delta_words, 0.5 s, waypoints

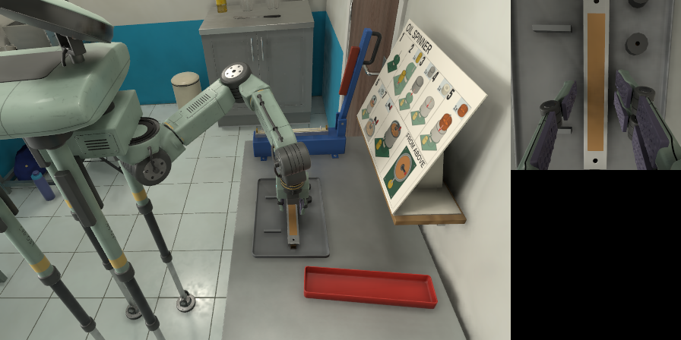R 51 727 711, 1 95 31, 100 0 -4, 44. Base. Camera 778, -5 63 77, 100 8 0

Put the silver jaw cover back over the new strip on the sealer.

R down 21 tipaway 0 B500500500
